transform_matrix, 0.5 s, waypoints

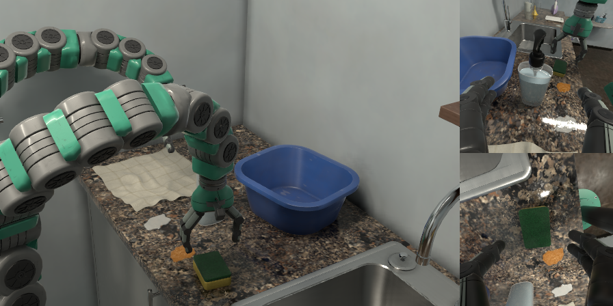R 486 -275 1011, 0 0 -100, -94 33 0, 95, tips 0 -57 145, 12 56 146, -12 55 146. L 610 -10 1115, 1 -86 -51, -100 -4 5, 126, tips 0 72 145, 12 -70 147, -12 -70 147. Camera -149 -1174 1817, 53 71 -47, 81 -59 3
right matrix: -0.327 -0.945 -0.001 0.486 -0.945 0.327 0.000 -0.275 0.000 0.001 -1.000 1.011; gripper: 0.095; thumb: 0.000 -0.057 0.145; index: 0.012 0.056 0.146; middle: -0.012 0.055 0.146
left matrix: 0.059 -0.998 0.011 0.610 -0.511 -0.039 -0.859 -0.010 0.858 0.045 -0.512 1.115; gripper: 0.126; thumb: 0.000 0.072 0.145; index: 0.012 -0.070 0.147; middle: -0.012 -0.070 0.147

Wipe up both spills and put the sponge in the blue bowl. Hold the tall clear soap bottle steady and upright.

right matrix: -0.254 -0.967 0.002 0.486 -0.967 0.254 -0.001 -0.275 0.000 -0.002 -1.000 0.991; middle: -0.012 0.056 0.146
left matrix: -0.011 -1.000 -0.026 0.620 -0.471 0.028 -0.882 -0.011 0.882 0.002 -0.471 1.096; index: 0.012 -0.071 0.147; middle: -0.012 -0.071 0.147
